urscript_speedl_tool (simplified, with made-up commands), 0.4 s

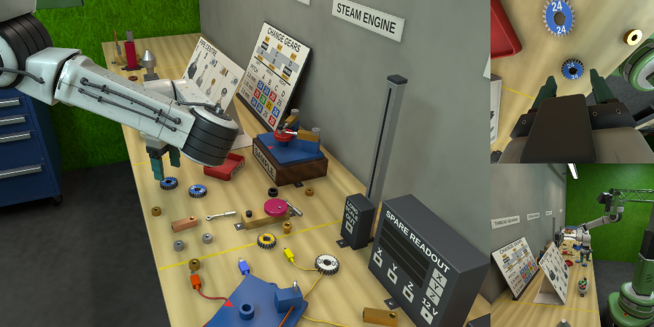R -224 627 953, 0 100 0, -44 0 -90, 67. Base. Camera 683, 0 54 84, 100 0 0

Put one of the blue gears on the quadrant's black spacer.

speedl(in_tool([-0.001, 0.002, 0.071, 0.00, 0.00, 0.00]), a=5)
rq_move(74)
set_base([0.000, 0.000, 0.000])
